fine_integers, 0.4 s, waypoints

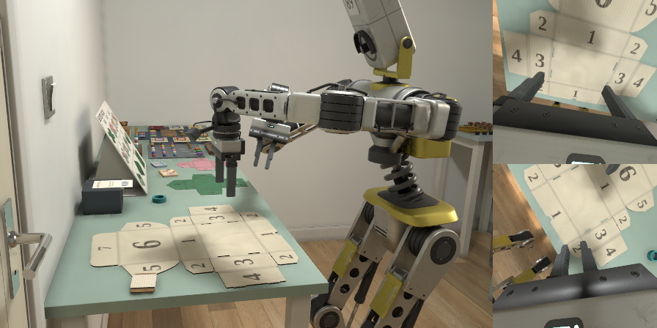R 369 -96 166, 31 31 -90, 92 -35 20, 22. L 515 55 158, 0 0 -100, -2 -100 0, 110. Base. Camera 799 1144 497, -29 -93 -25, -96 29 3
36854,-9633,16587,-24263,-17534,-6882,2197,51488,5491,15840,-31411,361,-43,11000,0,0,0

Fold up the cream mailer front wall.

30355,-2441,13175,-23155,-22378,-1889,1397,51515,5596,12981,-31419,360,-21,9000,-6,3,-2
